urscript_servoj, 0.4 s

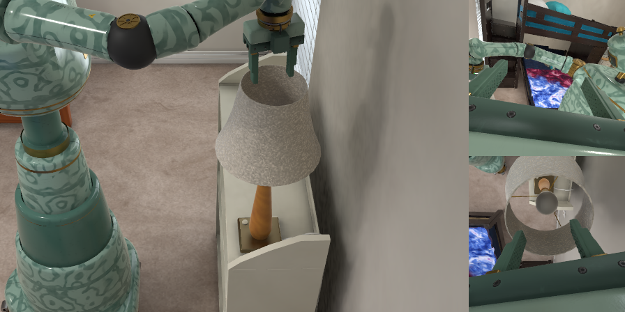R joints 93 33 -84 68 127 -119 150, 561 -251 531, 4 -2 -100, 97 25 4, 66. L joints 81 33 -30 85 -68 99 -64, 389 115 873, -32 -94 -7, -95 32 2, 110. Torso joints 602. Camera 407 -1314 1339, 6 71 -70, 100 -5 3
servoj([1.6270, 0.5712, -1.4647, 1.1786, 2.2202, -2.0785, 2.6216]) # right
rq_move(102) # right
servoj([1.4137, 0.5735, -0.5167, 1.4806, -1.1853, 1.7256, -1.1219]) # left
rq_move(0) # left
set_torso([0.602])

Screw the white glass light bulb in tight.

servoj([1.6379, 0.7825, -1.4119, 1.6450, 2.0386, -1.9668, 2.6477]) # right
servoj([1.4139, 0.5741, -0.5169, 1.4791, -1.1855, 1.7271, -1.1235]) # left
